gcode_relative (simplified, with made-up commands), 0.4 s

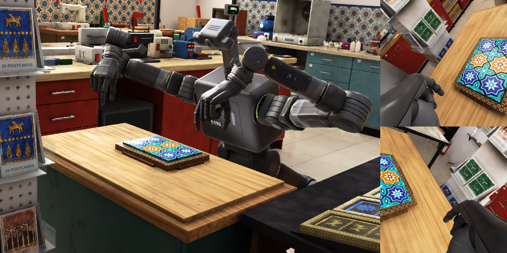R 537 -190 148, 1 0 -100, 85 53 0, 43, tips 15 7 124, 15 86 126, 7 44 74, -10 40 66, -21 39 60. L 481 235 148, 0 -1 -100, -88 48 0, 43, tips 15 -7 124, 15 -86 125, 6 -44 74, -10 -40 66, -21 -39 60. Base. Camera 1459 1096 489, -69 -67 -26, -71 70 7

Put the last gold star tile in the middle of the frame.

T1 G91 G1 X0.1 Y0.5 Z0.0 A0.0 B0.0 C0.0 S42.4
T2 G91 G1 X4.4 Y47.8 Z0.3 A-0.3 B0.0 C-13.5 S43.5
